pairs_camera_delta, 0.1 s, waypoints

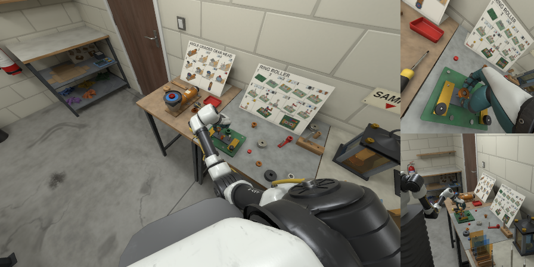R 107 -29 810, 0 60 80, 75 -53 40, 22, tips 16 27 124, 24 64 125, 6 62 125, -10 43 56, -22 42 51. Base. Head -22 52. Camera 701, 0 -61 -79

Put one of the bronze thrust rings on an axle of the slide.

position x=+1 y=+4 z=+4 grip=-15 thumb thumb_x=+1 thumb_y=+18 thumb_z=-5 index index_x=-1 index_y=-8 index_z=-2 middle middle_x=-1 middle_y=-9 middle_z=-3 ring ring_x=+0 ring_y=+0 ring_z=+0 little little_x=+0 little_y=+0 little_z=+0 | base forward=+0 left=+0 turn_left=+0.0 | head pan=+0.5 tilt=+0.1
